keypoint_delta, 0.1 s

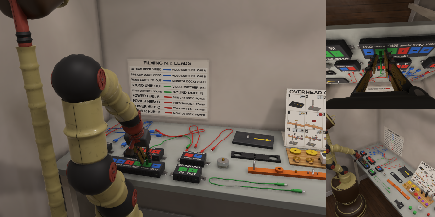R -98 596 1068, 13 88 46, -96 -1 29, 21. Base. Camera 1489, -1 33 94, 100 4 0

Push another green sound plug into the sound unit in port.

R496472488493514473493514473 B500500500
